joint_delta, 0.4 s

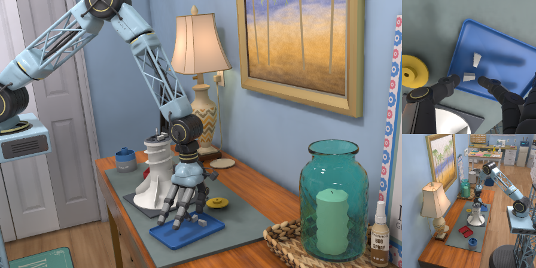R joints 32 50 -14 106 22 26 94, 527 -458 811, -1 0 -100, -91 -42 0, 35, tips 0 -30 176, 30 125 157, 0 28 178, -30 125 157. Torso joints 562. Camera -22 -1596 1414, 45 85 -26, 87 -49 -8

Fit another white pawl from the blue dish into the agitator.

R504512505497504489495488t500505500i500500500m500492500r500500500
